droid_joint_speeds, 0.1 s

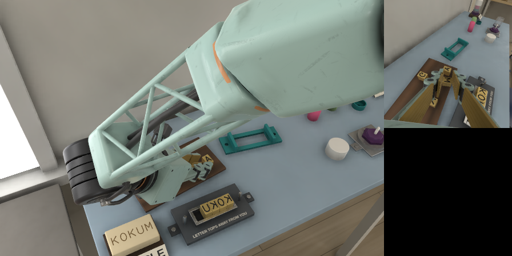R joints -45 59 82 134 -69 -39, 768 420 60, 28 -68 -68, -92 -39 0, 25. Torso joints 186. Camera 336 671 717, 60 -32 -73, -45 -89 3

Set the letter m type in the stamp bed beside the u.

[-0.20, -0.16, 0.51, -0.76, 0.18, 0.10, 0.91, 0.000]
